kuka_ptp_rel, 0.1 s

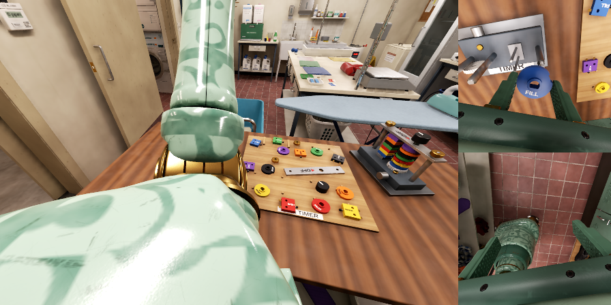R joints 115 60 -95 114 -118 116 -165, 444 -281 175, 0 0 -100, 0 -100 0, 110. L joints 1 139 -89 78 -15 80 -68, 96 712 200, -2 -11 -99, 74 -67 6, 51. Torso joints 288. Base. Head 83 38. Camera 96 86 475, 9 78 -62, 99 -12 0

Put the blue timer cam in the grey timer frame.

R: PTP_REL {A1 0.09, A2 -0.02, A3 0.01, A4 -0.03, A5 0.02, A6 0.08, A7 -0.05}
L: PTP_REL {A1 1.70, A2 -1.14, A3 -4.23, A4 -1.48, A5 2.48, A6 -1.56, A7 2.44}
L: GRIP(47.4)
